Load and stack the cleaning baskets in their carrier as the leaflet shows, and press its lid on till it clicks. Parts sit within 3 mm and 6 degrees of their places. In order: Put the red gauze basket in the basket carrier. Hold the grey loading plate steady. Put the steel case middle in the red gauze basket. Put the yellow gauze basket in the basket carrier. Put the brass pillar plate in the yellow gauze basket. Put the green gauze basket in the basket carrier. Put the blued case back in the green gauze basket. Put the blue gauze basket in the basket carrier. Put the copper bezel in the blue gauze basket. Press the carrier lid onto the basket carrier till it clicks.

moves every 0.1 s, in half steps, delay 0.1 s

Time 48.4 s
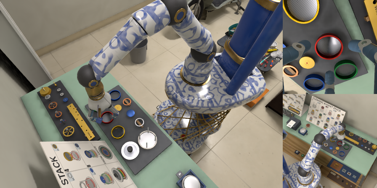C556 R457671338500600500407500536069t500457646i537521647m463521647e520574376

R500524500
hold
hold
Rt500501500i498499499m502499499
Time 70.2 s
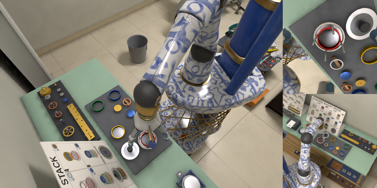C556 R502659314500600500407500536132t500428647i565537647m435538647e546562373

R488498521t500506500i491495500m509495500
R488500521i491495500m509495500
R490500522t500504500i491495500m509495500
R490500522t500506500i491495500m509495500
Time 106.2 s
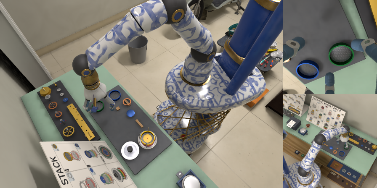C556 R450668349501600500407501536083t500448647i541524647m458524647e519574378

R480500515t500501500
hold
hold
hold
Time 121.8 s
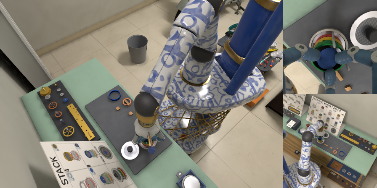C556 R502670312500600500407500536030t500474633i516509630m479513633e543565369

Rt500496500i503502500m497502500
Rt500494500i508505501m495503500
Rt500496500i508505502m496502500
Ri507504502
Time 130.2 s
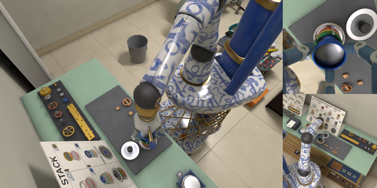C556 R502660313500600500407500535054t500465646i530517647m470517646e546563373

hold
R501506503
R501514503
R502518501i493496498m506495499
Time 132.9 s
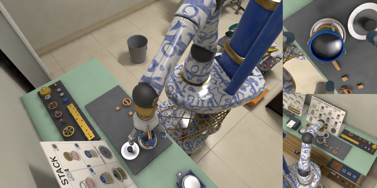C556 R500664317500600500405500531123t500431647i560535647m440535647e545563374

R479506541500476500500t500504500i489494500m510494500
R479506541500474500500t500505500i489494500m510494500
R479506541502472501500t500507500i489494500m510494500
R479508541502472501500t500508500i489494499m510494500
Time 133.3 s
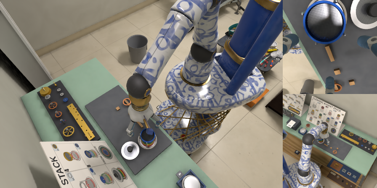C556 R496666326500600499401500514100t500438647i548528646m451528647e544561378

R479508541500470500500t500508500i490494495m510494497
R478508543501468498500t500509500i490494491m510494493
R479508541502470501500t500509500i489494488m510494489
R479508541502470501500t500510498i496497494m507496491
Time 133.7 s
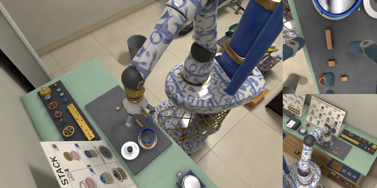C556 R491667336500600500401500489069t500450647i533519640m466520642e542561382

R479506541500468500500t500511493i497498495m504498494
R479506541500470500500t500512489m503498496
R479506541500472500500t500510491i499500500m501500500
R479506541502472501500t500506499i495498498m505497497
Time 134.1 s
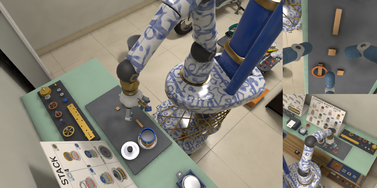C556 R487669343500600499405500469052t500463640i528516633m472516634e541561384

R477506540502474501500t500496503i499500499m500500499
R479504541500476500500t500499499
R479504541500478500500t500501496i501500500m499500500
R480502540500482500500t500503498i497498499m503498499
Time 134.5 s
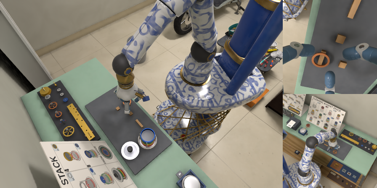C556 R482670352500600499413500451048t500465638i526515632m473515632e539561387

R484502533503488499500t500502497i501500500m499500500
R491500520503494499500t500501498m499501500
R495500507500498500500
Rt500500499
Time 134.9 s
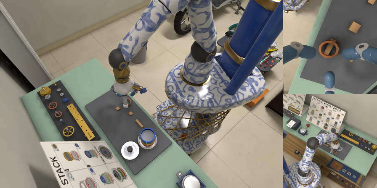C556 R478671359500600500418500443046t500469633i527515632m473515632e538561389

hold
R502502501500498500500
R502518501500492500500
R502534501500486500500
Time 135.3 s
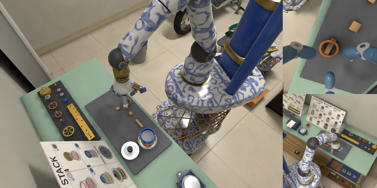C556 R478671359500600500418500442046t500469633i527516632m473516632e538561389

R500542500
R500538500
R500522500
hold
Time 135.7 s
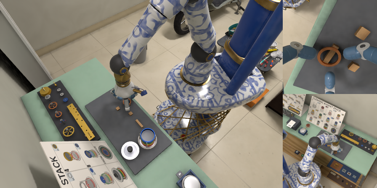C556 R479679359500600500422500437047t500468633i527516632m473516632e533563387

hold
Rt500502500i498499500m502499500
R500500500t500507500i493496500m507496500
Rt500501500i498499500m502499500
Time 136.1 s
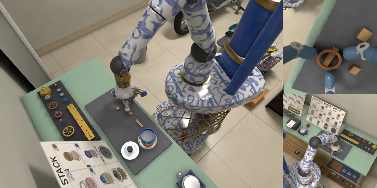C556 R478680359500600500422500437044t500470633i526515632m474515632e533563387

Rt500503499i496498499m504497499
Rt500502500i499499500m501499500
Rt500505500i496498500m504498500
Rm503498501
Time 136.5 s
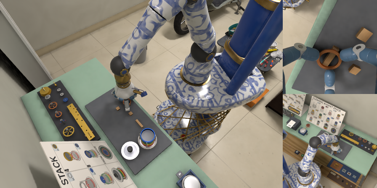C556 R479680359500600500422500437035t500474632i522513632m478513632e533563387

Rt500499500i500500501m500499500
Rt500501498i498499498m503498498
Rt500502498i496498497m504497497
R500498500t500504499m505497498
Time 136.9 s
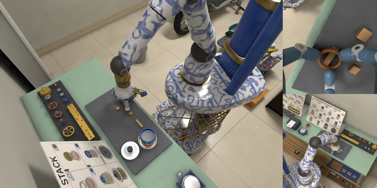C556 R478680359500600500422500437034t500474632i521512632m479512632e533563387

R502478497500502500500t500503499i497498499m503498499
R506458487500508500500
R517452468500520500500
R525456449500530500500
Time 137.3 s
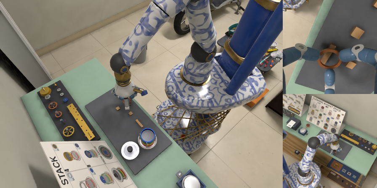C556 R480674357500600500419500441033t500474633i521512632m479512632e536562388

R529466444500536500500m504498498
R529476444500538500500i496498498m504497498
R526484448500536500500t500504499i496497498
R525488449498536499500
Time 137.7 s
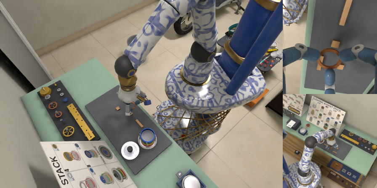C556 R486667344499600500406499467033t500474633i521512632m479512632e542560385

R525490449498538499500t500504498m505497497
R524490451500538500500
R524492451500538500500
R527494450498536499500
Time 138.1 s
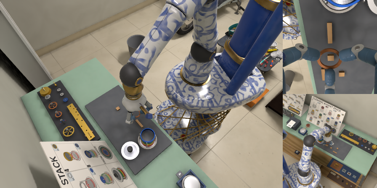C556 R491665335499600500400500491033t500475633i521512632m479512632e543560382

R526494448498536499500
R529494444500538500500
R531496441500536500500
R530496438498534499500
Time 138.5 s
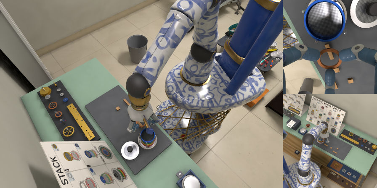C556 R497664323500600501402500519033t500475633i521512632m479513632e544562378

R527498446498526499500
R522498457499518502500
R511498476499510502500
Rt500503498i497498498m503497498
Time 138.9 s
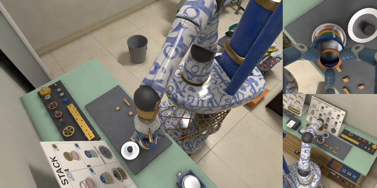C556 R503664312499600500407499536033t500475633i521512632m479513632e545563372

R500500500
hold
R500502500t500503499
R499512502
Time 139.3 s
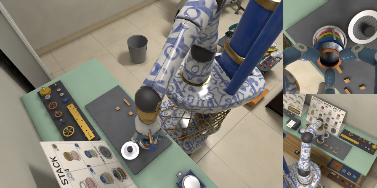C556 R503664312500600500407500536033t500474633i521512632m479512632e545564372

R501520503
R501516503
hold
hold
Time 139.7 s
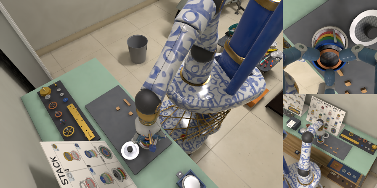C556 R503667313500600500407500536033t500474633i521512632m479512632e544564371

hold
Rt500501499i499499499m501499499
Rt500500499i499500500m501500500
Rt500499500i501501500m499501500
Rt500498500i502501500m498501500
Rt500497500i503502500m497501500
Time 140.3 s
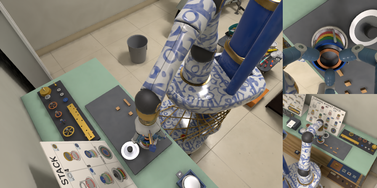C556 R503667313500600500407500536035t500473633i522512632m478513632e544564371

Rt500495500i505503500m495503500
Ri505503500
hold
hold
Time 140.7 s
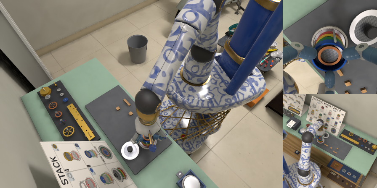C556 R503667313500600500407500536046t500469633i527515632m473515632e544564371

R500498500
R500490500
R500476500
R500468500
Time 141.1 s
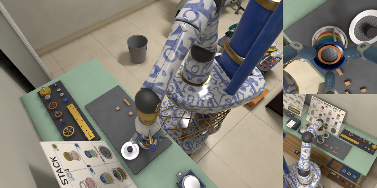C556 R503665313500600500407500536047t500468633i527516632m473516632e544564371

R500464500
R500472500
R500484500
hold
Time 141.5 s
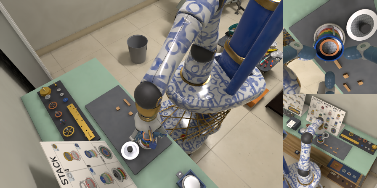C556 R503659313500600500407500536047t500468633i528516632m473516632e546563373

hold
hold
R488500492t500504500i496498500m504498500
R474502485
R458514473i496498500m504498500
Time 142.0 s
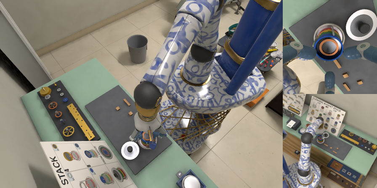C556 R502659312500600500407500536045t500469633i527515632m474515632e545563373

R446530465t500502500i499500500m501499500e466534455
R443538463t500504499i497498499m503498499e462540449
R446536465t500501500i499499500m501499500
R455528474t500502499i496498499m504498499
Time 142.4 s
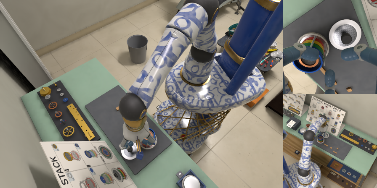C556 R492664305500600501407500536037t500474633i523514632m477513632e538570364

R469520481t500499501i500500501m499500501
R485510490
hold
hold
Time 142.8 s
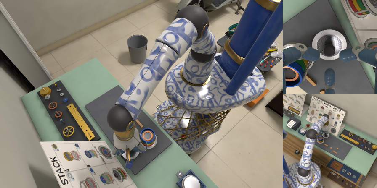C556 R485669301500600500407500536034t500474633i522513632m478512632e533575359

hold
R502518501
R502536501
R502542501
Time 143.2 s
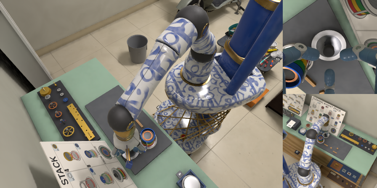C556 R485671301500600500407500536036t500474633i522513633m477513633e532576358

R500536500
R500522500
hold
hold
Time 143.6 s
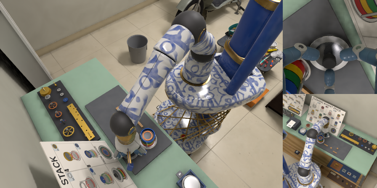C556 R485677301500600500407500536036t500474633i522513633m477513633e531577357

hold
Rt500506500i495497500m505497500
Rt500512500i490494500m510495500
Rt500512500i489494500m511494500
Rt500510499i493496499
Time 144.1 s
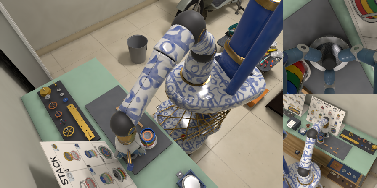C556 R485677301500600500407500536026t500480633i518511633m481510633e531577357

Rt500499497i498499497m503498496
Rt500502495i493496493m508495492
Rt500505494i490494491m511493490
Rt500504497i493496495m508496495
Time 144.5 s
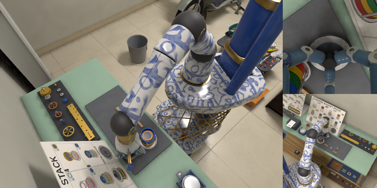C556 R485678301500600500407500536018t500482632i514508632m485508632e531577357

R500490500
R500474500
R503452502i493497496
R507430505m507496495
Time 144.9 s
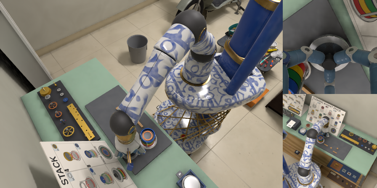C556 R485675301500600500407500536017t500483631i514507631m486508632e532577358

R520426514t500505497i492496495m508495494
R541438526t500506496i491496494m510494493
R557460537t500507495i490495493m511494492
R566484541t500507496
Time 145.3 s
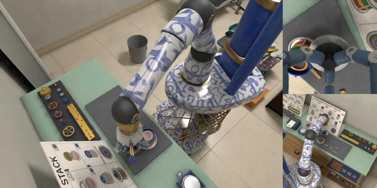C556 R491660305499600499407499536017t500483631i514507631m486508631e540568366

R559500538
R546504529
R527502517
hold
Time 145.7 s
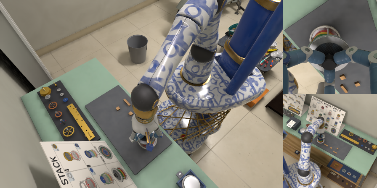C556 R501660312499600499407499536017t500483631i514507631m486508631e546563372

R502500501
hold
hold
R499508502
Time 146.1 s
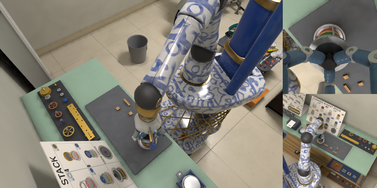C556 R503660312500600500407500536017t500483631i514507631m486508631e546563372

R499516502
R500518500m510493492
R500516500
R500514500
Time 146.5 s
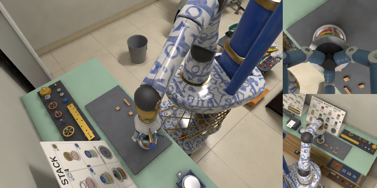C556 R502663312500600500407500536017t500483631i514507631m486508631e546563372

R500512500
R502516501
R502520501
R500518500
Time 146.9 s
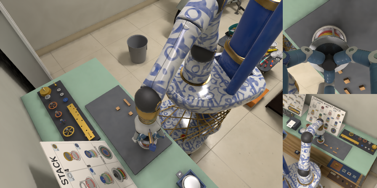C556 R502664312499600500407500536017t500483630i514507630m485508630e545564371

Ri489494494m512494494
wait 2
R500508500
R500500500
R500494500
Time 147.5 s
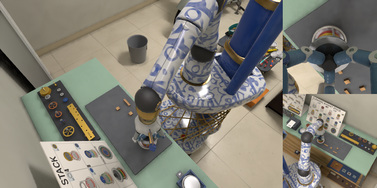C556 R502664312500600500407500536017t500483630i514507630m485508630e545564371

R500488500
hold
R502492501
hold
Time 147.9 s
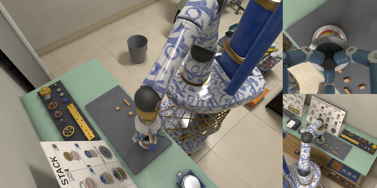C556 R502663312500600500407500536017t500483631i514507631m486508631e545563371

hold
hold
R499502502
R499506502
R500504500
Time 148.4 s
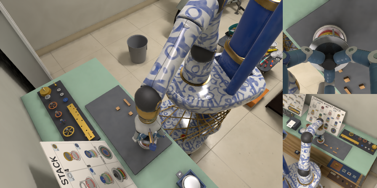C556 R503664313500600500407500536017t500483631i514507631m486508631e545563371

R500500500
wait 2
Rt500503498i494497496m506497496
Rt500499500i499500500m501500500
Ri501500500m499500500
Rt500499500i501501500m499501500
Rt500498500i502501500m498501500
Rt500497500i502501500m498501500
Rt500491500i509505500m492505500
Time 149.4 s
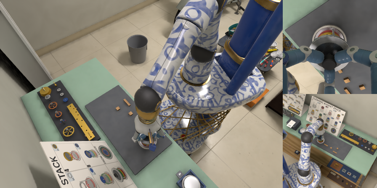C556 R502664313500600500407500536022t500480631i516508632m483509632e545564371

Rt500490501i510506500m491506500
Rt500493501i508505501
Rm496502501
hold
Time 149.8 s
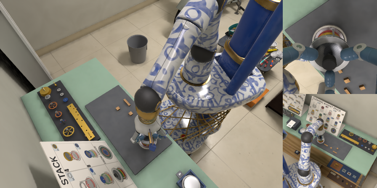C556 R502664313500600500407500536041t500471632i525514632m476514632e545564371

hold
R500486500
R500462500
R504440505492500504500
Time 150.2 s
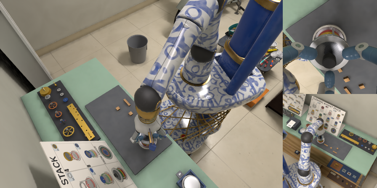C556 R502661313500600500407500536043t500470633i526514633m474515633e546563372

R510428514482500512500
R517428524475500519500
R521436529471500521500
R524446531470500523500
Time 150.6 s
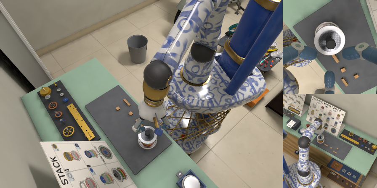C556 R505648316490598486407495536043t500470633i526514633m474515633e554558384

R525454534470500523500
R527456538470500523500
R529458542471500521500
R530462540474500516500
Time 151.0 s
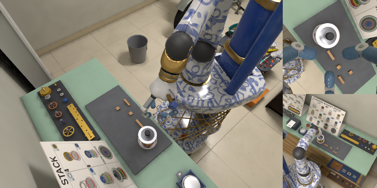C556 R510637323474589464408488538043t500470633i526514633m474515633e568554406

R527470535482500512500
R517480524490500508500
R508490510
hold
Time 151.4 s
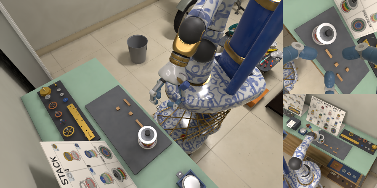C556 R514631329467582453409486540043t500470633i526514633m474515633e580557422

R500500500500500500500
R500500500
hold
hold
